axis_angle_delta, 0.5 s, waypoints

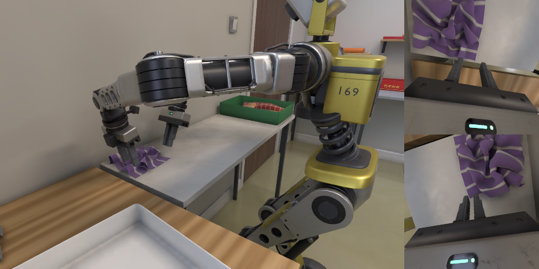R 459 211 60, -1 42 -91, 100 3 0, 11. L 448 387 64, 0 -24 -97, -100 1 0, 39. Base. Camera -150 805 413, 57 -75 -35, -79 -61 1

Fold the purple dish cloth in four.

right position: -0.1 0.9 -1.7; rotation: 1.00 -0.08 0.00 0.5; gripper: 0.7
left position: 1.0 -0.6 -1.6; rotation: 1.00 -0.07 -0.01 4.6
base: 0.0 0.0 0.0
